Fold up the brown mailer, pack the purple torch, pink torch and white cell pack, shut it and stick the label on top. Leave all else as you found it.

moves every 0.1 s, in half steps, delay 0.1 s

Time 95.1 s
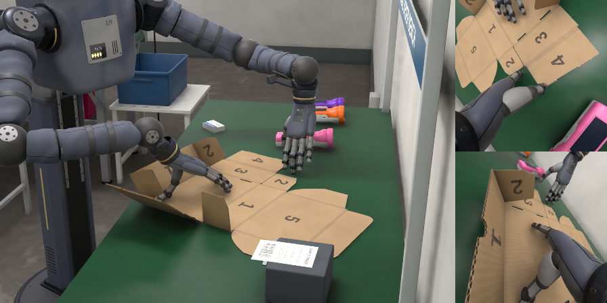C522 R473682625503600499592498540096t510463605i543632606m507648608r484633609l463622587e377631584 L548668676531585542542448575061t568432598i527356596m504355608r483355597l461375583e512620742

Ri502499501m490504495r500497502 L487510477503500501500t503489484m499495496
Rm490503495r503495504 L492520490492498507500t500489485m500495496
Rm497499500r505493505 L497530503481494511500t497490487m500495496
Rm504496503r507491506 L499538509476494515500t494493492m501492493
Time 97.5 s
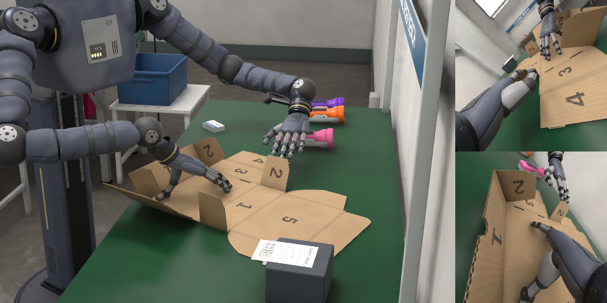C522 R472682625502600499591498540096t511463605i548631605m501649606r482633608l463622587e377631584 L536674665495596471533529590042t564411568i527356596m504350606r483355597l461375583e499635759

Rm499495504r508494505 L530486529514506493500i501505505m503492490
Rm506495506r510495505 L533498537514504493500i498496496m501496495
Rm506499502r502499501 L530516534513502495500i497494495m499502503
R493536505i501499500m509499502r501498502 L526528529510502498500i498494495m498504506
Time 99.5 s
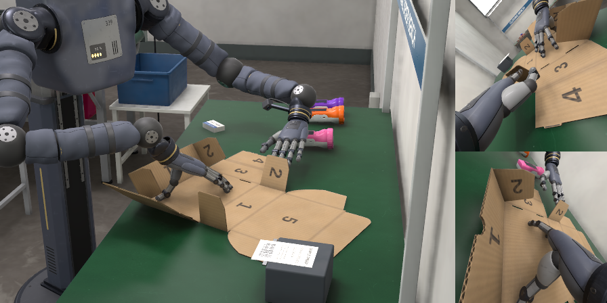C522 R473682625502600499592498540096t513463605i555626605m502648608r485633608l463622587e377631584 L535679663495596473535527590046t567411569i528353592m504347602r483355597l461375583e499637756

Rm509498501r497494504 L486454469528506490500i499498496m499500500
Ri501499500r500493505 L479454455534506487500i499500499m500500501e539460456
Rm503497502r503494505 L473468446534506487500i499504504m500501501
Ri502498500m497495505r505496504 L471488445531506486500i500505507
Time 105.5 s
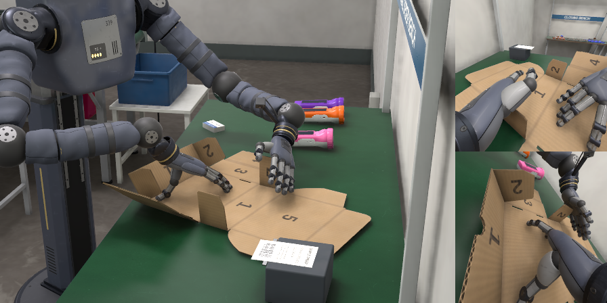C522 R473682625503600499592497540096t513463604i559623605m502646609r486632610l463622587e377631584 L512671626439573470474516595044t564410568i527357597m504346602r483355597l461375583e496641730

L473496531481526488500t502500501
L473498529481526488500t503500501
L472500528481528490500t503500501e496504518
L472502528484530491500
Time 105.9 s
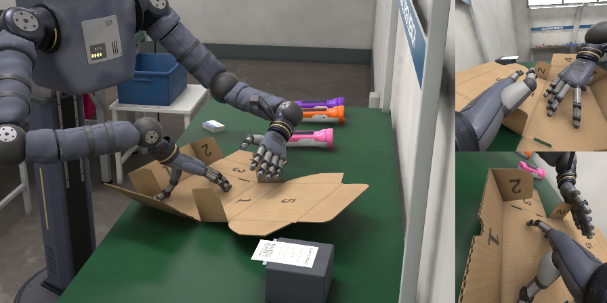C522 R473682626503600500591497541096t513463604i559623605m505646609r489632610l463622587e377630584 L506669634440575472498533594044t568411569i527357597m504346602r483355597l461375583e495643736

L472506528485532488500
L472510528486532490500
L470512528488528492500
L467510525492522495500t498500499
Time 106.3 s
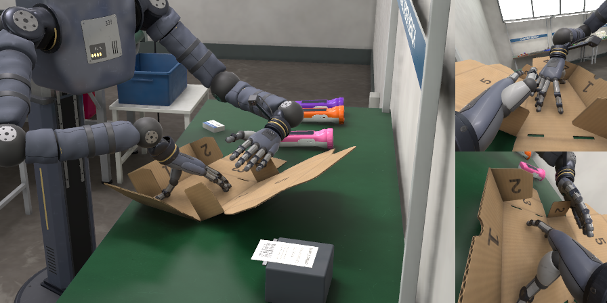C522 R473682626503600500591497541096t513462604i559623605m505646609r489632610l463622587e377630584 L500668640442578478523542588044t569411570i527357597m504346602r483355597l461375583e495643736

L462510525497514497500t496500499
L460510524498508501500
L460512524
L462516523502500506500
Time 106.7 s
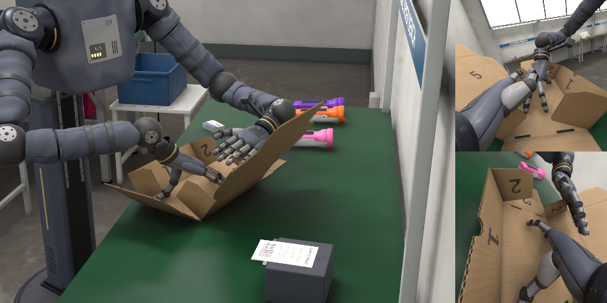C522 R473682626503600500591497541096t513462604i559623605m504646609r489632610l463622587e377630584 L492668645442579480531544585044t565410569i527357597m504346602r483355597l461375583e493645742

L463520522
L466526523
L470528522502500506500
L481520513t502500500
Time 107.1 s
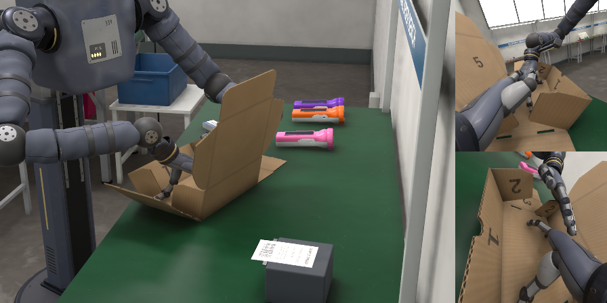C522 R473682626503600499591497541096t513463604i559623605m504646609r489632610l463622587e377630584 L485671650442579480530543585044t564410569i527357597m504346602r483355597l461375583e490647748

hold
Lt503500501
hold
R494534502 L501510497502502506500t502500500
R494514502 L496510500502502516500
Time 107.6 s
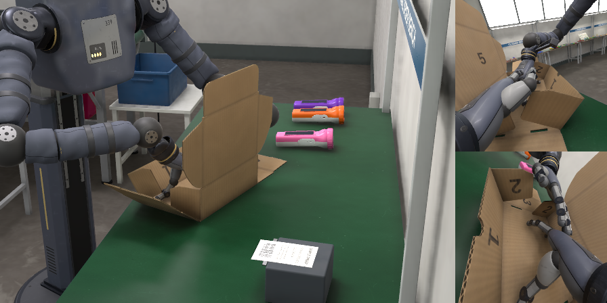C522 R473682626503600499591498541096t513463604i559623605m504646609r489632610l463622587e377630584 L483672651441579480530544585044t568410569i527357597m503345600r483355597l461375583e488648750

R492494501504502505500 L492510501502502527500
R488486492503510503500m501502499r494500499 L494512502502500523500
R484482480501520502500m504505495r490504496 Lt498500500
R484480474501524502500m503504496r490505495 Lt495500500
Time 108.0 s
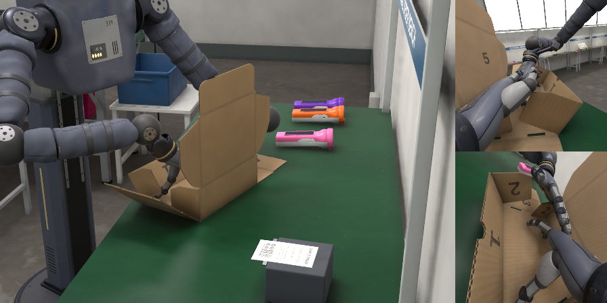C522 R471680625502600501592498538096t515464606i559623605m502643611r490627613l463622587e375630583 L482670651434572479526548584044t569410569i527357597m504346602r483355597l461375583e487649749

R485482478501524502500m500501499r498502499
R493490486m499499501r502499501
R500498496500504500500r503499501
Rr502499501
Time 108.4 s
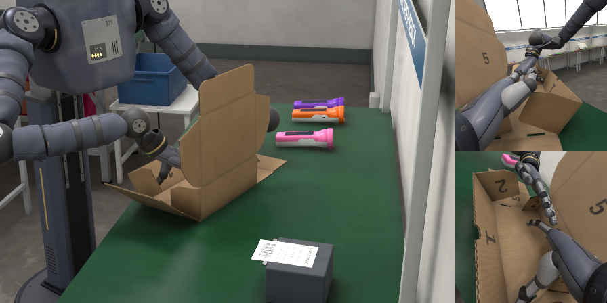C522 R467676621501600501597499524096t515464606i559623605m505648608r482632609l463622587e370629582 L482670651435573479526548584044t564410569i527357597m504346602r483355597l461375583e487649749

hold
R502502499r501500500 L502502499500500500500t502500500
Lt503500500
Lt504500500
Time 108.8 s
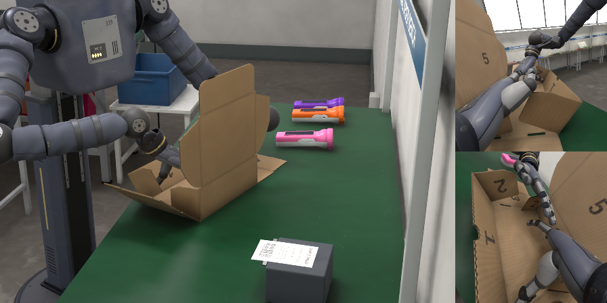C522 R467676621501600501597499523096t515464606i559623605m505647608r484631610l463622587e370629582 L482670651437574479527548584044t564410569i527357597m504346602r483355597l461375583e487649750

hold
hold
R501498497 L498514501505500513500t501500500
R501496497499500503500 L497520503507500519500
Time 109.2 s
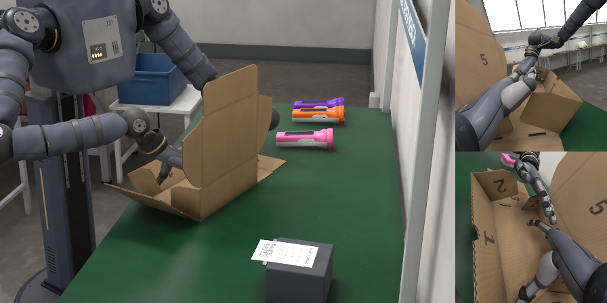C522 R467676621501600501597499523096t515464606i559623605m505647608r485631610l463622587e371629582 L482670651436574478527548583044t568410569i527357597m504346602r483355597l461375583e487649750

L497522503507500514500
hold
hold
Lt498500500
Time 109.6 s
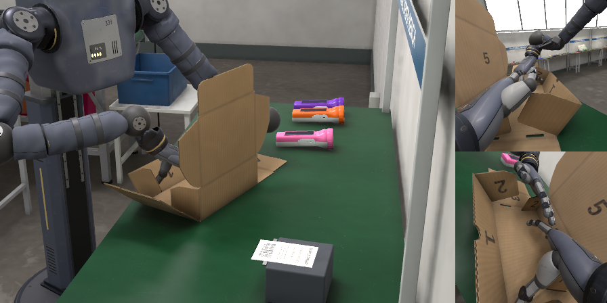C522 R467675621500600500597500523096t515464606i559623605m505647608r485631610l463622587e371628582 L482670651433572479526548584044t569411569i527357597m504346602r483355597l461375583e487649749

R502502499 Lt495500499
hold
hold
R504504499
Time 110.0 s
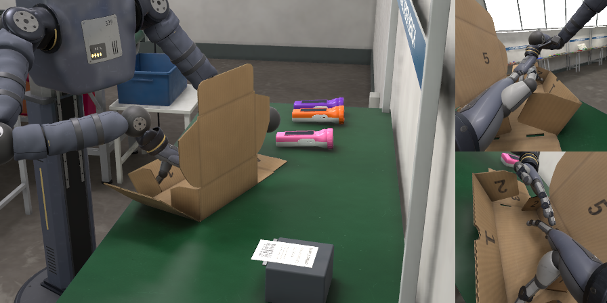C522 R467675621500600500597500523096t515464606i559623605m505647608r485631610l463622587e371629582 L482670651434572479526548584044t564410568i527357597m504346602r483355597l461375583e487649749

hold
L499522503506500515500
Lt501500501
Lt502500501
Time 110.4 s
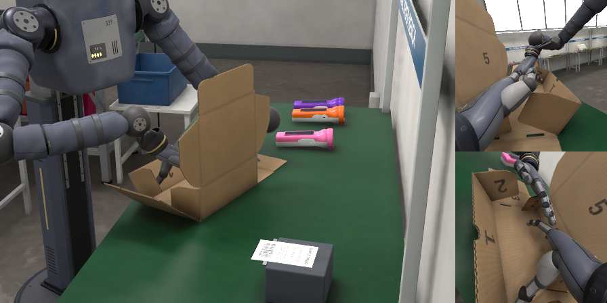C522 R467675621500600500597500523096t515464606i559623605m505647608r485631610l463622587e371629582 L482670651434572479526549583044t564410568i527357597m504346602r483355597l461375583e487649749

R502498499t500507507i478501507m499452517r503473512l508493507 Lt503500501
R502490499t500512510i462492514m499448517r503470512l508490509 Lt503500500
R501480497t500512509i467490513m500460510r502475508l507490509 Lt503500500
R501470497t500509506i484487510r501489502l502490508
